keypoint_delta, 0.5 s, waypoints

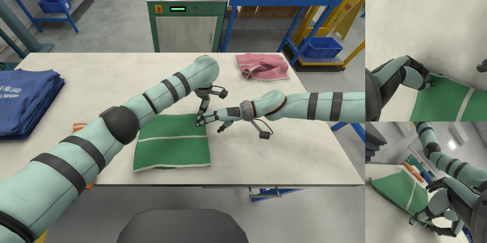R 91 444 273, -51 86 0, -86 -51 0, 80, tips 13 -7 104, 18 86 105, 3 86 106. L 69 488 353, -24 82 -52, -35 -57 -74, 7, tips 13 -28 105, 18 -49 106, 3 -48 106. Base. Head 0 46. Camera 1307, 0 83 56, 100 0 0

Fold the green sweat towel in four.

R500500500504502500496498500t500500501i500500500m500500500 L500501501503504507498496496t500492499i500509498m500509499 B500500500 E500499
